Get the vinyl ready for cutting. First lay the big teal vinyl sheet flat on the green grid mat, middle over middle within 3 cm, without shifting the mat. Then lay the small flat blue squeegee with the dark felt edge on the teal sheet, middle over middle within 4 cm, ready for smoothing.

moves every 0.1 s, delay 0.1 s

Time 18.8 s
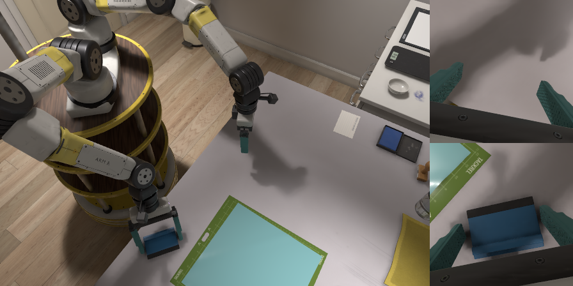C556 R457738316516588456406500465110e393608343 L525716403508600498483499401110e461625467

R499499500500500500497
hold
hold
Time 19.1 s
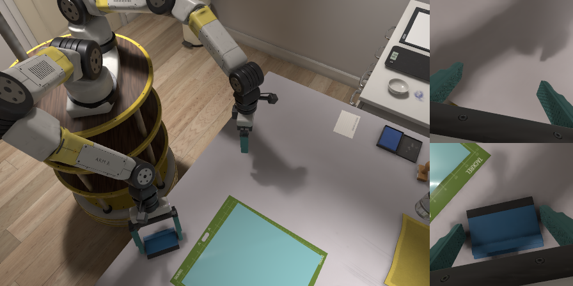C556 R457738316516588456406500465110e393608343 L525716403508600498483499401110e461625467

hold
R499499501500500500485
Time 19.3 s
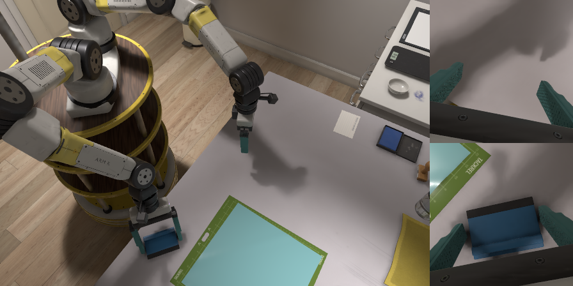C556 R457738316516588456406500465107e393608343 L525716403508600498483499401110e461625467

hold
hold
